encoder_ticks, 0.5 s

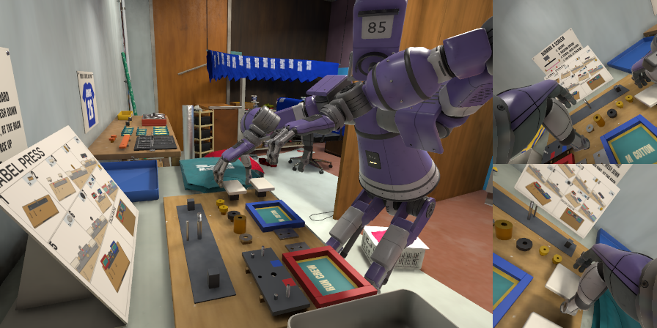R joints 91 46 -60 124 37 -100 76, 519 -162 77, 0 0 -100, 97 -26 0, 72, tips 15 3 125, 21 90 126, 4 90 125, -12 90 122. L joints -14 140 52 135 45 -55 101, 505 64 200, 30 -9 -95, -92 24 -32, 73, tips 15 -3 125, 21 -91 126, 4 -91 125, -12 -92 122. Torso joints 325. Base. Camera 954 562 390, -53 -80 -29, -84 54 3
3084,2574,1369,3456,2471,912,2908,72,15,3,125,21,90,126,4,90,125,-12,90,122,1893,3642,2644,3587,2558,1419,3195,73,15,-3,125,21,-91,126,4,-91,125,-12,-92,122,325,0,0,2048

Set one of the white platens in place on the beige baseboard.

3068,2573,1362,3448,2457,928,2909,56,15,11,125,21,82,126,4,80,125,-12,81,122,1893,3642,2644,3586,2558,1419,3195,74,15,-2,125,21,-90,126,4,-90,125,-13,-92,122,325,0,0,2048
